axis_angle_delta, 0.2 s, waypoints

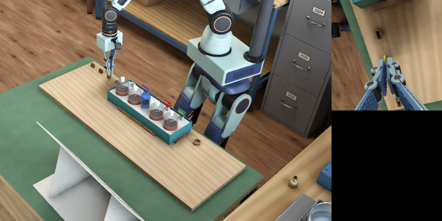R 451 -180 65, 0 0 -100, 97 23 0, 2. Base. Camera 1220 1326 1230, -46 -63 -63, -84 53 9

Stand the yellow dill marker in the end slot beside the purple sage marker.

position: 0.0 0.0 0.0; gripper: 0.0
base: 0.0 0.0 0.0
